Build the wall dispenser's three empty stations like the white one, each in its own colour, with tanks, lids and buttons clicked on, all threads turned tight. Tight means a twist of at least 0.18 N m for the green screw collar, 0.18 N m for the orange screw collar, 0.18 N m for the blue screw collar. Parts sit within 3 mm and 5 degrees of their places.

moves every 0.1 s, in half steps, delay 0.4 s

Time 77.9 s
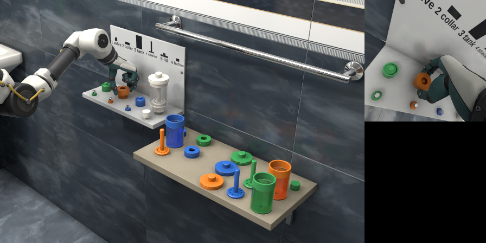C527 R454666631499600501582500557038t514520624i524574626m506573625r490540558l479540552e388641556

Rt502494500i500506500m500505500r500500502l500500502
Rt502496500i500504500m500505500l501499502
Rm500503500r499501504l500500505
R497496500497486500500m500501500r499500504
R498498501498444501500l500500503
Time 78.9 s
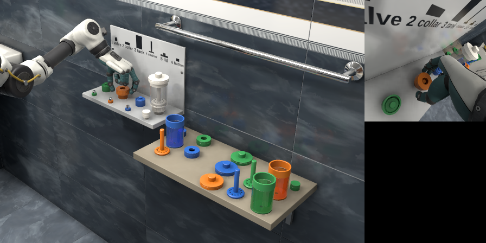C527 R454666632500600500600500492052t515513624i524580626m506581625r490540563l478539558e383635570

R497496500500382500500
R498494501501382502500
R497494500501384502500
R499494498501388502500t500504500i500496500m500496500
R497494500502400503500t500505500i500495500m500495500
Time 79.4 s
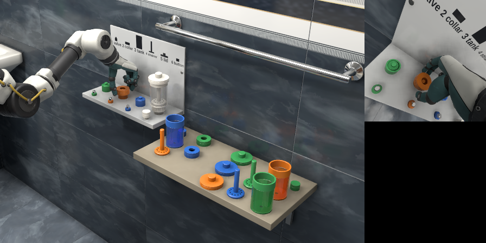C527 R454666631500600499560500580052t515513624i524580626m506580625r490540566l478539559e393640552

R497494500502412503500t500505500i500495500m500495500
R497494500501420502500t500504500i500495500m500495500
R497494500502440499500t500501500i500499500m500499500
R497494500502468499500t500506499i500496499m500497499r500500498l500500499
R498496497500506500500t500512498i499494499m500496499r500500497l500500497
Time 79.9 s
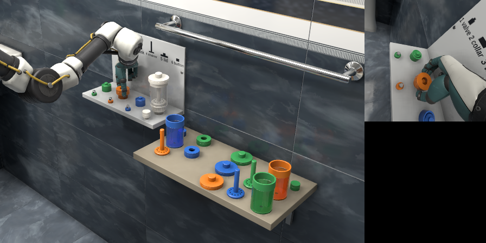C527 R454666631501600499477501597049t515515624i524578626m506579625r490540566l479539560e409628554

R498494497500542500500t500514498i499493499m500495499
R496494498500564500500t501515498i499492499m500494499r500500497l501500497
R496496498500578500500i499491499m500493499r500500497l501501497
R496496498500592500500m500492498
R494496499500604500500r500500497l500500498
